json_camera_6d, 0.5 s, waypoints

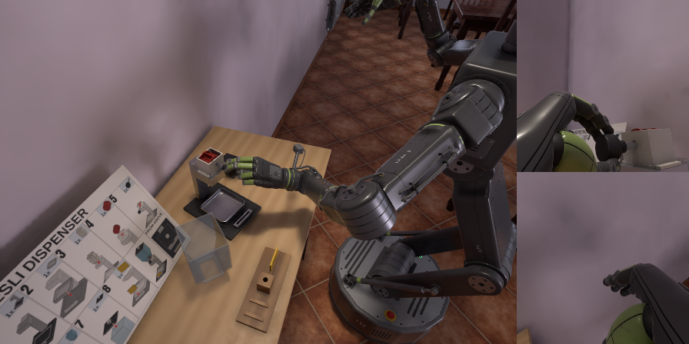R 367 -584 1087, -74 61 29, -32 -69 65, 96, tips 15 -12 123, 21 106 124, 4 106 125, -13 107 122, -28 104 102. L -72 -6 808, -95 7 32, 32 35 88, 26, tips 15 -24 124, 24 -65 126, 6 -65 125, -10 -43 56, -22 -42 51. Base. Camera 762, -1 -73 -69
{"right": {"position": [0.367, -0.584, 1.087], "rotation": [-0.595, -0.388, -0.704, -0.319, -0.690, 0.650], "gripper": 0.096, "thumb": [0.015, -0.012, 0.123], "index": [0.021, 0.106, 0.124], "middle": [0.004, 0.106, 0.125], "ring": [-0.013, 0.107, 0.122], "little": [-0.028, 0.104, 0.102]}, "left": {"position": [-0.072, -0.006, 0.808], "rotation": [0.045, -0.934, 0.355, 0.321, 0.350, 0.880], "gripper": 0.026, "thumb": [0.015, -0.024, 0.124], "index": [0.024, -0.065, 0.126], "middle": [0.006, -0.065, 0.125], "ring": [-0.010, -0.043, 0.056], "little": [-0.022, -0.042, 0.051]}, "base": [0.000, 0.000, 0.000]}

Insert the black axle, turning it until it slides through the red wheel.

{"right": {"position": [0.367, -0.585, 1.087], "rotation": [-0.595, -0.389, -0.704, -0.319, -0.689, 0.650], "gripper": 0.096, "thumb": [0.015, -0.012, 0.123], "index": [0.021, 0.106, 0.124], "middle": [0.004, 0.106, 0.125], "ring": [-0.013, 0.107, 0.122], "little": [-0.028, 0.104, 0.102]}, "left": {"position": [-0.075, -0.007, 0.810], "rotation": [0.048, -0.932, 0.359, 0.316, 0.355, 0.880], "gripper": 0.011, "thumb": [0.018, -0.051, 0.116], "index": [0.022, -0.049, 0.121], "middle": [0.006, -0.054, 0.120], "ring": [-0.010, -0.043, 0.056], "little": [-0.022, -0.042, 0.051]}, "base": [0.000, 0.000, 0.000]}
